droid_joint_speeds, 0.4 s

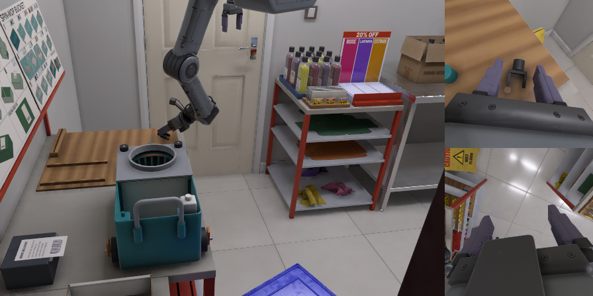R joints 101 49 -118 95 -70 6 135, 502 -329 389, 0 0 -100, 0 -100 0, 94. L joints 6 27 -86 68 60 -39 -119, 350 238 47, 75 25 -61, 29 -96 -3, 52. Torso joints 754. Base. Camera -875 1177 795, 60 -64 -48, -72 -70 4

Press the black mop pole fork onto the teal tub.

[0.00, 0.00, 0.00, 0.00, 0.00, 0.00, 0.00, 0.00, 0.02, -0.13, 0.03, -0.29, -0.12, 0.09, 0.13, 0.78, 0.000, 0.000, 0.000, 0.000]
